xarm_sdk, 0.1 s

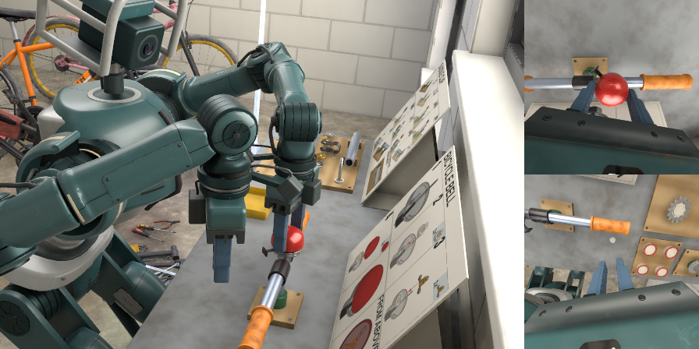R 357 -368 184, 0 1 -100, 34 -94 -1, 18. L 413 -143 116, 1 0 -100, 26 97 0, 55. Base. Camera 537 -1032 656, -18 88 -43, 97 23 6
right.set_servo_cartesian([357.1, -368.5, 184.3, -179.6, 0.0, 19.9])
right.set_gripper_position(138)
left.set_servo_cartesian([412.8, -143.3, 115.7, 180.0, 0.4, 165.2])
left.set_gripper_position(428)
base.move(0.0, 0.0, 0.0)

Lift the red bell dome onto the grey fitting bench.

right.set_servo_cartesian([356.9, -368.1, 184.5, -179.7, 0.0, 19.9])
left.set_servo_cartesian([413.0, -142.0, 117.7, 180.3, 0.0, 193.7])
left.set_gripper_position(347)
base.move(-0.2, 0.1, 0.0)
